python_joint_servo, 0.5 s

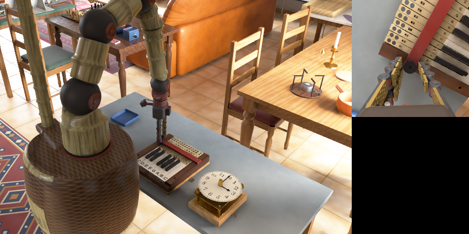R joints -18 29 38 102 0 11 70, 464 145 82, 0 0 -100, -78 -63 0, 35. Torso joints 340. Base. Camera -385 -969 1095, 54 64 -54, 77 -64 2
arm.servo_j([-0.321, 0.499, 0.662, 1.782, 0.000, 0.192, 1.217])
arm.gripper.move(0.035)
torso.move(0.340)
base.move(0.000, 0.000, 0.000)

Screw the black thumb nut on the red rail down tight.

arm.servo_j([-0.320, 0.497, 0.663, 1.777, 0.003, 0.203, 0.107])
